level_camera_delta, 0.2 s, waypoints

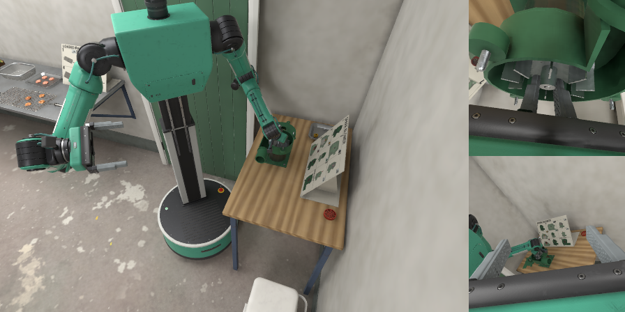R -326 504 543, 95 11 29, 22 40 -89, 110. L 234 1014 1116, 34 76 55, -83 -3 56, 20. Base. Camera 1151, -1 72 70, 100 2 0

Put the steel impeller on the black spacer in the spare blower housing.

R500500500500500500500 L499502501500500501480 B500500500
